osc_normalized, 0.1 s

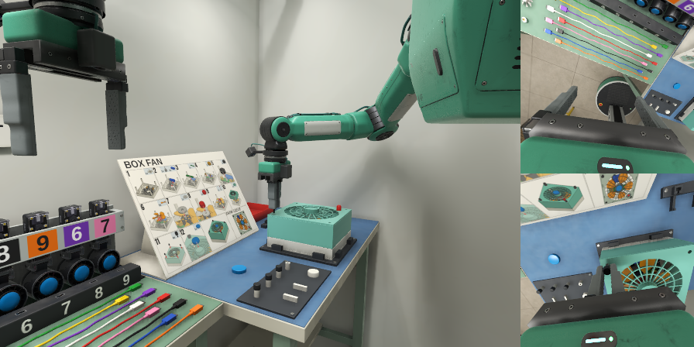R 449 -346 133, 0 0 -100, -21 -98 -1, 13. L 529 229 322, 0 0 -100, 0 -100 0, 110. Base. Camera 228 511 336, 29 -95 -13, -96 -30 1

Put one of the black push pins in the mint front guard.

[-0.001, -0.003, -0.014, 0.000, 0.000, 0.000, 1.00, 0.000, 0.000, 0.000, 0.000, 0.000, 0.000, -1.00, 0.000, 0.000, 0.000]
